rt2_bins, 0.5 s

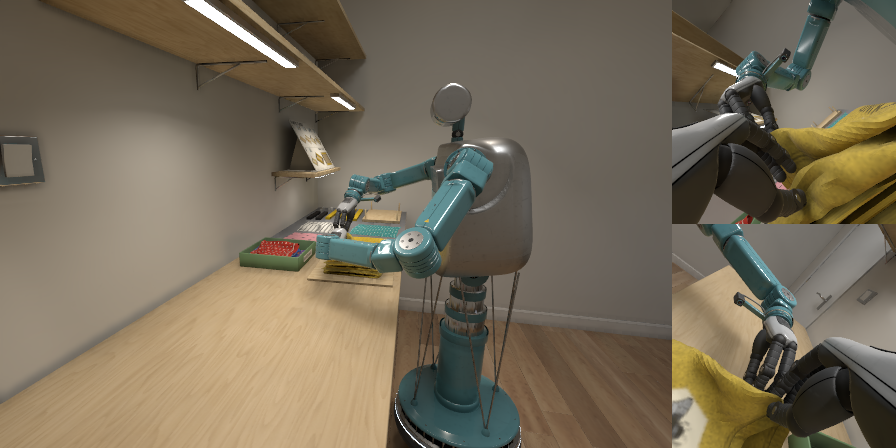R 455 59 923, 8 22 -97, 33 91 24, 0, tips 16 41 123, 21 56 124, 4 56 124. L 450 107 872, 3 -68 -74, -5 73 -68, 20, tips 15 -29 124, 21 -64 125, 4 -63 125. Base. Camera 245 1210 1220, 20 -96 -22, -98 -20 1

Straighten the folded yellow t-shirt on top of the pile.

0 128 128 128 128 128 128 255 128 128 128 128 128 128 128 128 128 128 134 129 130 127 128 204 128 128 128 128 128 128 128 128 128 128 128 128
